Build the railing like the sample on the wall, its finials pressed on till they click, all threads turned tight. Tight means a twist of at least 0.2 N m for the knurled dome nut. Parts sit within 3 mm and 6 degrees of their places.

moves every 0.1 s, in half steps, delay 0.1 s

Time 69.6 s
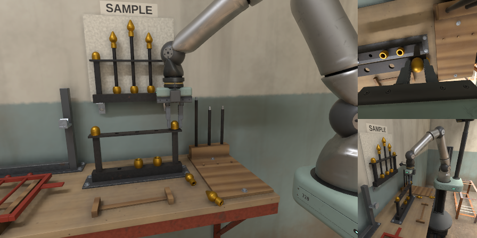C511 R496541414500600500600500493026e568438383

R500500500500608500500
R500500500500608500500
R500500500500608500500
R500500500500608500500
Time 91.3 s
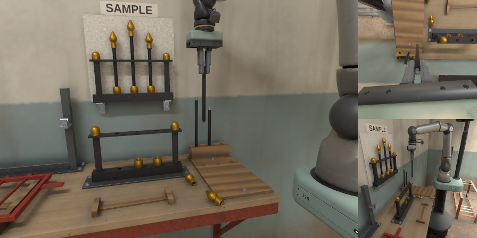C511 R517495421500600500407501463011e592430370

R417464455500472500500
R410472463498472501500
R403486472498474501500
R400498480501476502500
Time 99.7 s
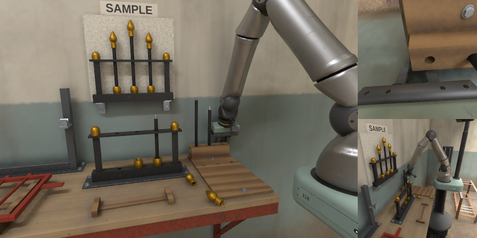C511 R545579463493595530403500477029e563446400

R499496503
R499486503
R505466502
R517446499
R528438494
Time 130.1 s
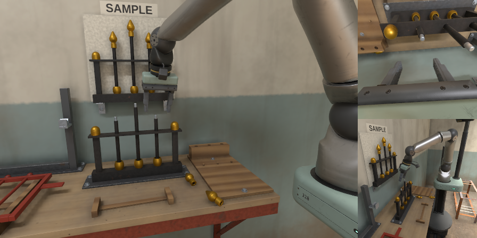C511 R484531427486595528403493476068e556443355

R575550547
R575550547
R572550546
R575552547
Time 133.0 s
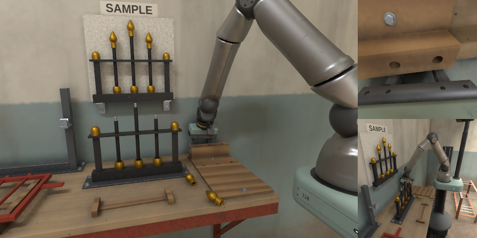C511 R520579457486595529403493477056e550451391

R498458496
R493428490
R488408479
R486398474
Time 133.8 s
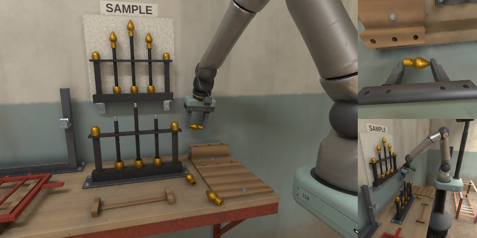C511 R514546448485595528404493474056e564438367

R455438426499482498500e544482466
R449454418499480498500e536486472
R443468412498478501500e527492477
R443478410498476501500
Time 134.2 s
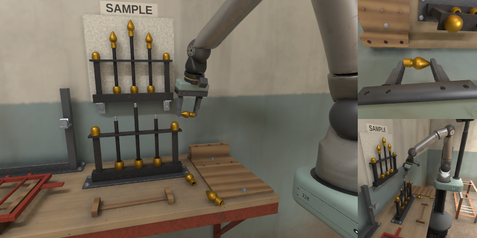C511 R503533431482595525409493460056e572435360

R444488407500476500500
R444496407500478500500
R444510407500478500500
R445526411501478502500
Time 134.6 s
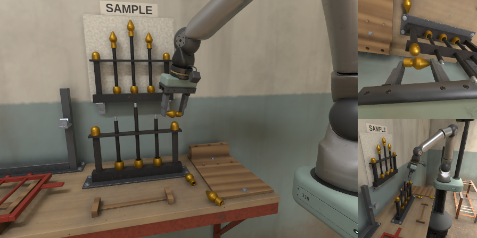C511 R490531411478595522417493445056e572435355

R449546420499480503500
R458568433498482501500
R468586451500486500500
R479598464
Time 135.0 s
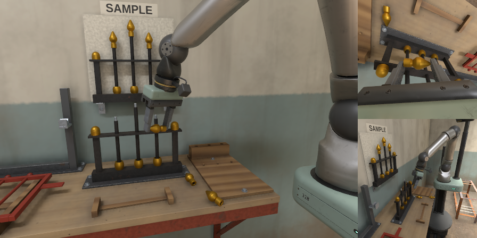C511 R480543394475595518426493433056e562440350

R486600474501498502500
R488600479
R493588485
R497570495
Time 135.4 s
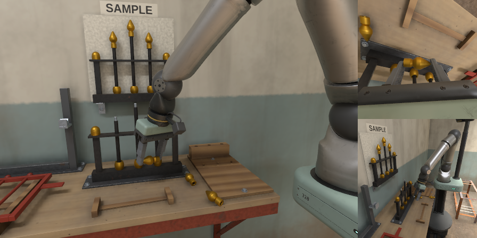C511 R477566388474595518427493432056e549449348

R499544498
hold
R500502500
hold
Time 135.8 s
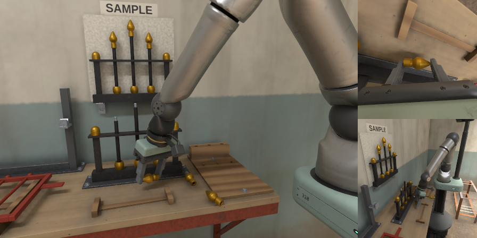C511 R476574388474595518427493432056e546451349

hold
R500508500
R500518500
R500524500
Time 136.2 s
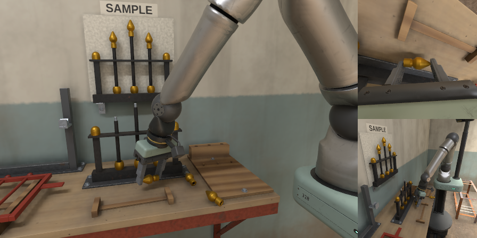C511 R476576388474595518427493432056e544452350

R500522500
R500516500
R500508500500500500512
R502504499
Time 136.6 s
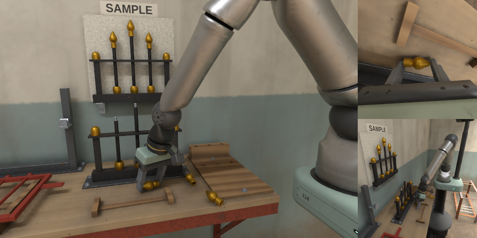C511 R476580388474595518427493432068e542454350

hold
R500500500
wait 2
R506474495
R514448491501496497474
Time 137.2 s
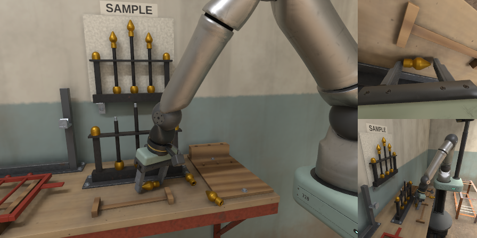C511 R476579388474595518427493432068e544452350

R519442489509478481500
R517450490516458464500
R502460486518448454500
R487470486515446451500
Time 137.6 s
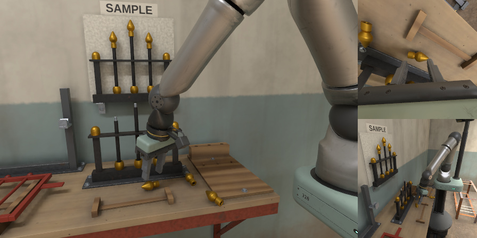C511 R480567385487597521445510417042e548451343

R475482485512446450500e457540483
R472490487508448450500
R470498488505448449500
R471500489501450449500
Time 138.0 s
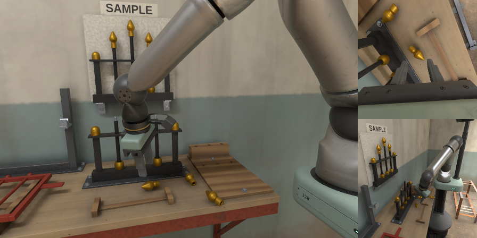C511 R474563382514595529490530405042e537461342

R469500486495450447500
R471504489493452446500
R486518498489456448500
R503528505488460450500
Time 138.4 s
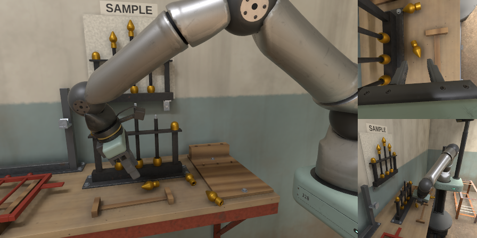C511 R468564380539585535537520410042e524477345

R512526512488468459500
R516522510490478469500
R512512508495488485500
R503504501498496496500
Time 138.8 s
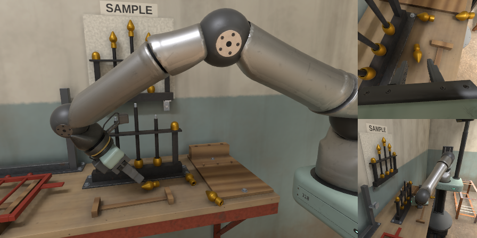C511 R471569382553575538559499419042e519485348

hold
hold
R517524514500498500500
R533548524500494500500
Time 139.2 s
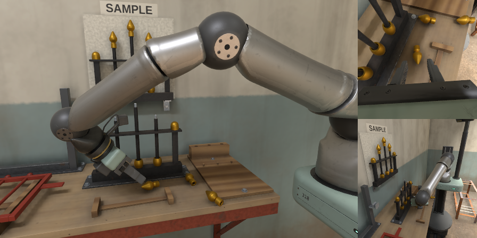C511 R471570382553575539560499420042e520484348

R533548524
R524534518500496500500
R514518511
R506508504500500500460
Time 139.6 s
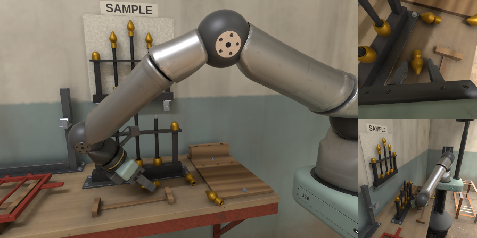C511 R478579387552575541563499422042e520484348

R501502502501500502460
R501502502500500500460
R500500500
R500498500
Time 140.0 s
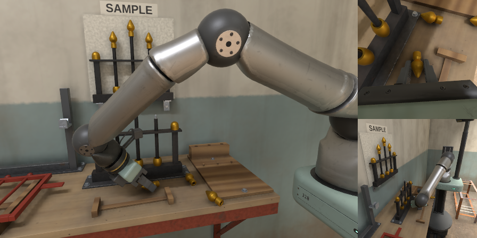C511 R478580387552575541563499422026e520484348

R500488500
R500472500500502504500
R495446498505508520500
R489422496510516535500e548428480
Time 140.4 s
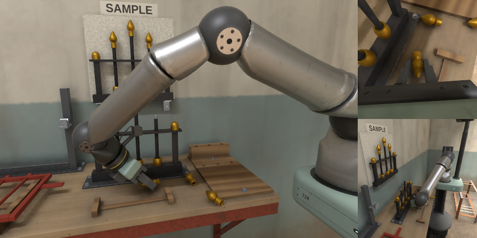C511 R478576387550577540561501421026e523478348

R479408492512524550500
R470406492513528556500
R468408493509530558500
R464412495506532561500
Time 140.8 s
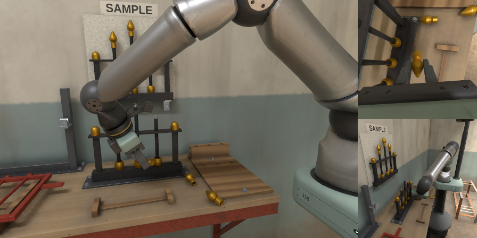C511 R473556386526588540540529413026e538460344

R462416504502534561500
R460420514499534560500
R459422526497534559500
R459424535492532559500
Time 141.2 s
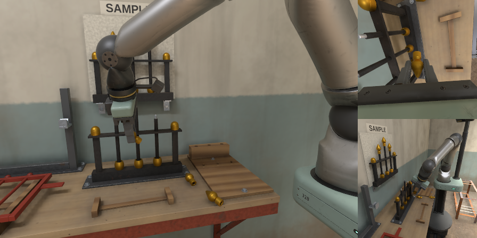C511 R464537388494592539499539408026e551449344

R458424544488532561500
R457426551486532560500
R455434554483528554500
R455452554483524550500
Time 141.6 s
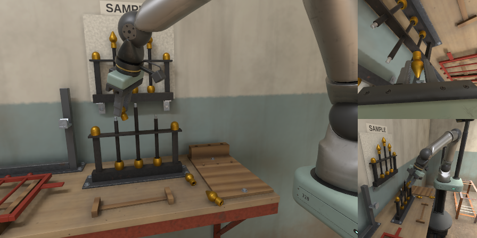C511 R455521398462585536462521410026e559442350

R470490536486518537500
R488526512491512524500
R496526500495506513500
R499510498
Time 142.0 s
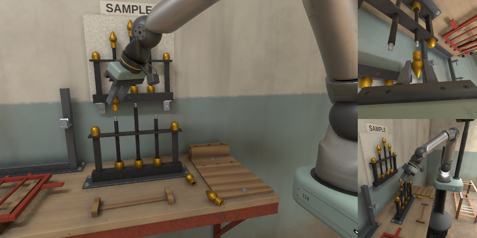C511 R449520404446577534448502415026e559442351

hold
hold
hold
R501504502503498497500
R501510502505498496500
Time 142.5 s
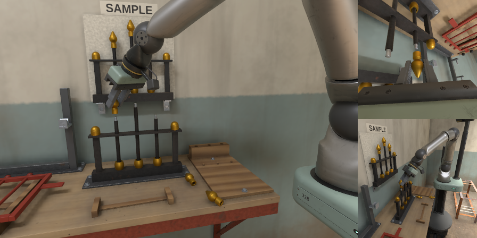C511 R449521404446577534448501415026e558442352

R500512500
R500510500
R500510500
R500510500
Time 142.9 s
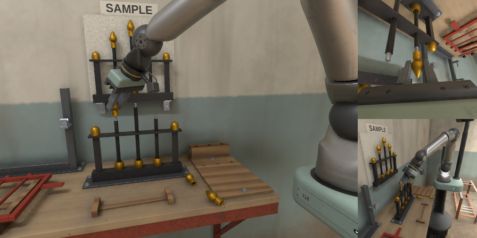C511 R449523404447577535448503414026e557443351

R500510500
R500510500
R502508499
R502508499
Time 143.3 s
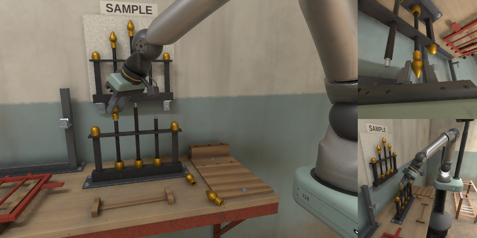C511 R449526404447577535448503414026e556443351

R500506500
hold
hold
R500500500500500500500
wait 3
R500500500500500500514
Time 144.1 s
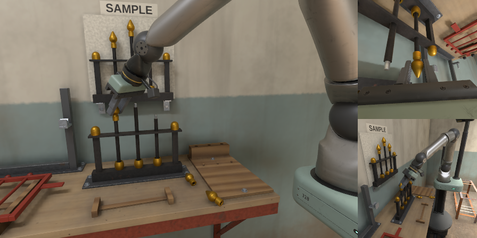C511 R449526404446577535448503414026e556443351

hold
hold
hold
R504494498
R521474488499500498500
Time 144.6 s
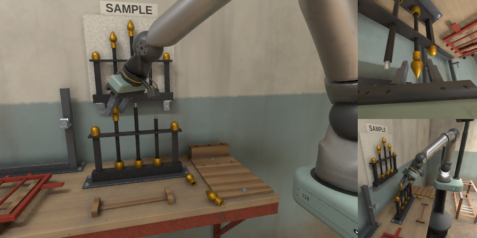C511 R449526404446577535448503414040e557443351

R536452479499500498494
R539436480
R535432486
R543428489
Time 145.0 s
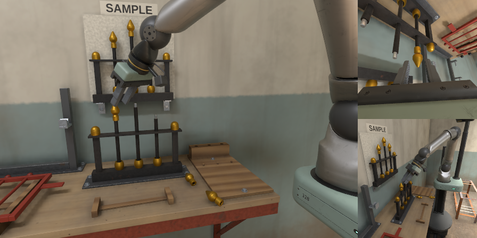C511 R456515400447577535449503414034e569437350

R558432486
R577464484
R591502482499500498500
R594530479495500489500
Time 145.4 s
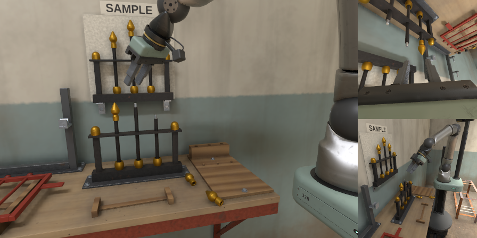C511 R471504397447577535449503414034e589431358

R594546479486502480500
R591556478480504472500
R589564478475506465500
R580576478472510463500
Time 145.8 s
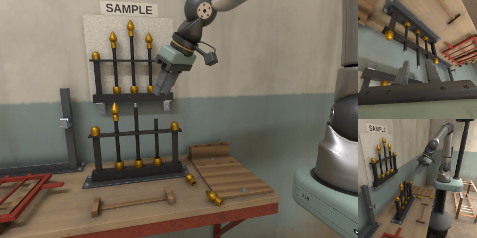C511 R491515392461588526448502415034e598429371

R570584481468514460500e452504430
R557590480468518460500e413514397
R543594478466522461500
R538596473464524461500
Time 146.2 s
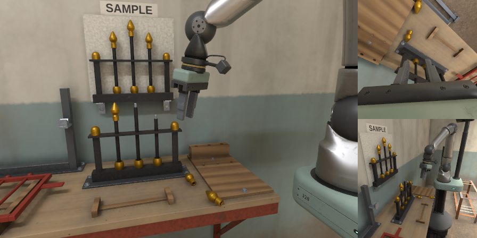C511 R506534388491599506438499422034e582432354

R538594467463524464500
R539588460464522466500
R539584455465518468500
R536580455469512472500
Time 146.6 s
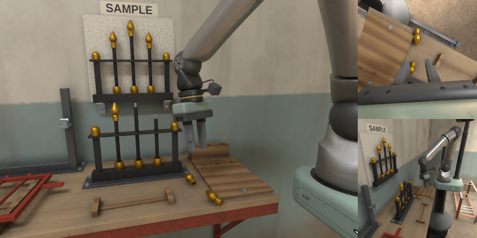C511 R514554380517596478425498434034e558443349

R533572458474508477500
R528556465479504483500e440544499
R519540476486502489500e459534497
R510520489493500494500e480516500
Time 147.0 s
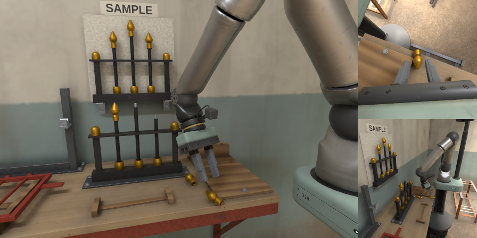C511 R521569371530587460421499439034e544452349

Re495504503
hold
hold
R507522490
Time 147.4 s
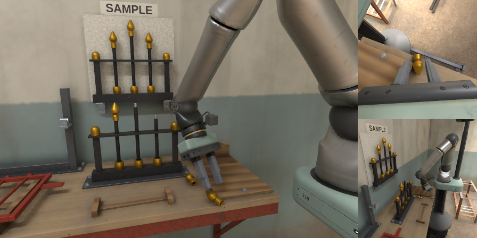C511 R522570371531585458421499438034e544453350

R515542480
R514542478500498500500
R510532484
R507520492
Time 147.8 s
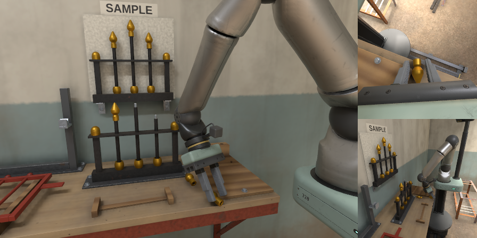C511 R524578367532585459422499438033e540456348

R506514493500500500467
R506516493
hold
hold
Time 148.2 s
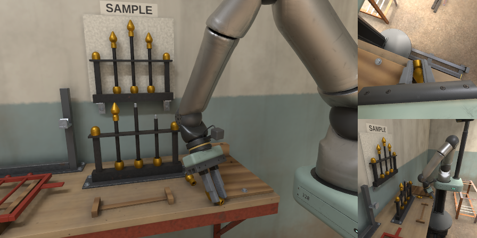C511 R525578366532585459422500438018e540456348

R500508496
R500500496
R499484498500500504500
R490450507503494516500
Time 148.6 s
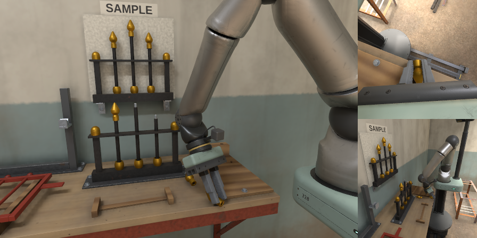C511 R525577366531586459422498438018e542455348

R478424519505488531500
R463416535509482542500
R448420550512478550500
R441424558514476553500
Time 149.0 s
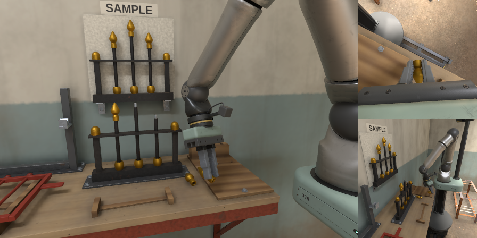C511 R517560373508594467434481428018e562440354

R437428560519476555500
R436430561522476556500
R437430560523474555500
R438430562527474554500
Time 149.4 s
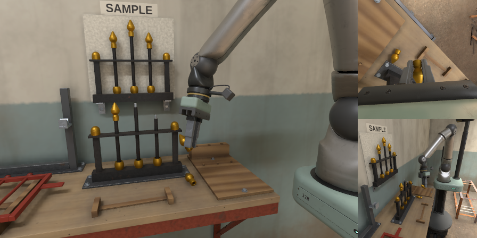C511 R503544387473594481460471413018e580432362

R437430560532476554500
R436428561533478551500
R435428563534480548500
R436434565534482544500
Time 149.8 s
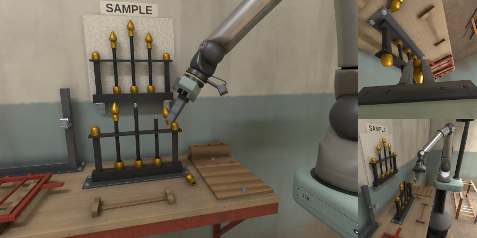C511 R489528401440580495486483402018e589430367

R440448561531486538500
R459490539522490529500
R480524518516494519500
R494524505509496509500
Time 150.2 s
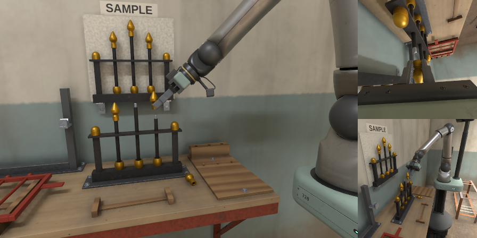C511 R480525410424565503496500400018e584431368

R498510501
R502502499
hold
hold
